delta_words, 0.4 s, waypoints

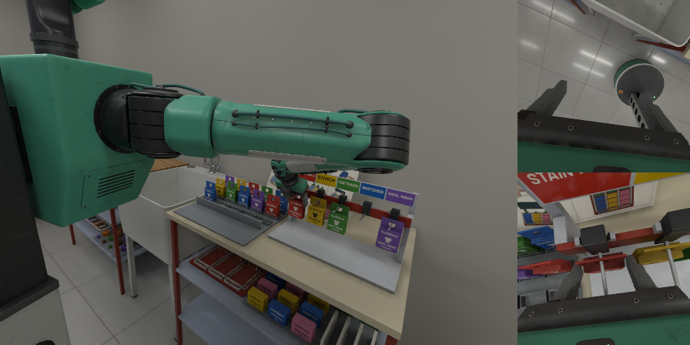R 168 348 844, 35 82 46, 79 0 -61, 67. L -752 105 1044, 0 100 0, 92 0 -38, 110. Base. Camera 481, 2 28 96, 100 -6 0

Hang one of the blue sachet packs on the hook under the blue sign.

R left 43 up 52 near 18 tipaway 0 open 3 L near 1 B500500500
